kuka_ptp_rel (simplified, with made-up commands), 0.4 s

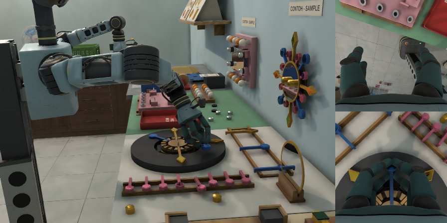R joints 105 48 -121 112 -117 89 38, 496 -304 66, 27 -50 -82, -88 -48 0, 0, tips 19 -5 131, 19 8 131, -19 11 131, -19 -9 131. L joints 152 84 -132 112 103 -106 118, 382 395 227, 0 0 -100, 0 -100 0, 112, tips 19 66 131, 19 -66 131, -19 -66 131, -19 66 131. Torso joints 710. Base. Camera 53 -1240 488, 31 90 -29, 94 -34 -4

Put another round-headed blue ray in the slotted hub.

R: PTP_REL {A1 -0.88, A2 -0.31, A3 -0.32, A4 -0.56, A5 -0.68, A6 -0.69, A7 0.38}
